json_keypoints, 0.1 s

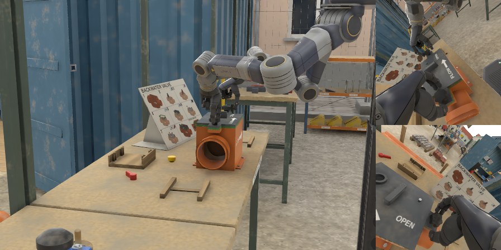R 484 -131 205, -1 0 -100, 100 -7 -1, 47, tips 15 16 124, 24 77 125, 6 78 125, -10 40 64, -22 40 56. L 494 126 203, 0 1 -100, -1 100 1, 46, tips 15 -16 124, 23 -77 126, 7 -77 125, -10 -40 62, -21 -39 57. Base. Camera 211 1779 544, 22 -95 -21, -97 -23 0
{"right": {"points": [484.6, -130.4, 324.5, 450.5, -128.7, 204.7, 517.0, -133.2, 204.3], "thumb": [15.3, 15.9, 124.4], "index": [23.7, 77.4, 125.1], "middle": [6.1, 77.7, 125.4], "ring": [-9.7, 39.8, 64.5], "little": [-21.6, 40.5, 56.3]}, "left": {"points": [494.1, 124.8, 322.8, 493.5, 158.5, 203.0, 494.2, 92.7, 202.6], "thumb": [15.5, -16.4, 124.2], "index": [23.4, -77.2, 125.6], "middle": [6.7, -77.3, 125.5], "ring": [-10.0, -40.2, 62.3], "little": [-21.3, -39.0, 57.2]}, "base": [0.0, 0.0, 0.000]}

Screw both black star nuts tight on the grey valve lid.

{"right": {"points": [484.7, -130.7, 325.2, 453.9, -142.7, 205.2, 515.4, -117.8, 205.2], "thumb": [15.5, 15.4, 124.3], "index": [23.8, 77.0, 125.2], "middle": [6.1, 77.6, 125.3], "ring": [-9.7, 40.2, 65.6], "little": [-22.0, 40.1, 57.9]}, "left": {"points": [494.1, 124.5, 323.5, 479.3, 154.6, 203.7, 507.6, 95.6, 203.3], "thumb": [15.9, -16.3, 124.2], "middle": [6.7, -76.5, 125.5], "ring": [-10.0, -40.2, 64.3], "little": [-20.7, -39.3, 58.8]}, "base": [0.0, 0.1, 0.000]}
